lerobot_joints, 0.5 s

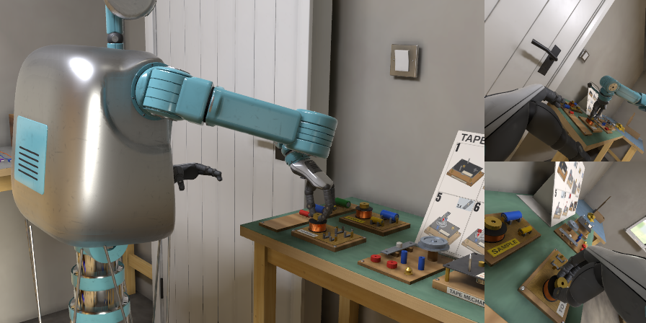R joints 78 40 -89 103 54 -115 150, 467 -282 876, 1 0 -100, 2 -100 0, 17, tips 14 30 124, 24 61 125, 6 63 125. L joints 17 55 -55 109 7 24 106, 362 85 901, -14 -98 -14, -97 17 -20, 96, tips 15 12 123, 21 -106 124, 4 -106 125. Torso joints 300. Base. Camera -603 -1310 1342, 61 76 -22, 78 -62 0
{"right_j1.pos": 77.9, "right_j2.pos": 40.1, "right_j3.pos": -88.8, "right_j4.pos": 103.1, "right_j5.pos": 54.3, "right_j6.pos": -114.8, "right_j7.pos": 150.0, "right_grip.pos": 17, "right_thumb_x.pos": 14.4, "right_thumb_y.pos": 30.3, "right_thumb_z.pos": 123.8, "right_index_x.pos": 23.6, "right_index_y.pos": 61.2, "right_index_z.pos": 125.2, "right_middle_x.pos": 6.0, "right_middle_y.pos": 62.5, "right_middle_z.pos": 125.3, "left_j1.pos": 16.8, "left_j2.pos": 55.2, "left_j3.pos": -54.8, "left_j4.pos": 109.3, "left_j5.pos": 7.2, "left_j6.pos": 24.3, "left_j7.pos": 106.3, "left_grip.pos": 100, "left_thumb_x.pos": 15.2, "left_thumb_y.pos": 12.0, "left_thumb_z.pos": 123.1, "left_index_x.pos": 21.2, "left_index_y.pos": -105.6, "left_index_z.pos": 124.3, "left_middle_x.pos": 4.1, "left_middle_y.pos": -106.2, "left_middle_z.pos": 125.3, "t1.pos": 300.0, "forward.pos": 0.0, "left.pos": 0.0, "turn_left.pos": 0.0}

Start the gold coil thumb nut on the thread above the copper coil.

{"right_j1.pos": 79.5, "right_j2.pos": 38.2, "right_j3.pos": -90.3, "right_j4.pos": 99.2, "right_j5.pos": 58.8, "right_j6.pos": -115.4, "right_j7.pos": 155.1, "right_grip.pos": 2, "right_thumb_x.pos": 18.0, "right_thumb_y.pos": 43.5, "right_thumb_z.pos": 119.9, "right_index_x.pos": 22.8, "right_index_y.pos": 54.4, "right_index_z.pos": 122.4, "right_middle_x.pos": 5.9, "right_middle_y.pos": 55.6, "right_middle_z.pos": 122.8, "left_j1.pos": 16.9, "left_j2.pos": 55.1, "left_j3.pos": -54.9, "left_j4.pos": 109.0, "left_j5.pos": 7.2, "left_j6.pos": 24.5, "left_j7.pos": 106.4, "left_grip.pos": 100, "left_thumb_x.pos": 15.1, "left_thumb_y.pos": 11.9, "left_thumb_z.pos": 123.1, "left_index_x.pos": 21.2, "left_index_y.pos": -105.6, "left_index_z.pos": 124.3, "left_middle_x.pos": 4.1, "left_middle_y.pos": -106.1, "left_middle_z.pos": 125.3, "t1.pos": 301.0, "forward.pos": 0.0, "left.pos": 0.1, "turn_left.pos": 0.0}
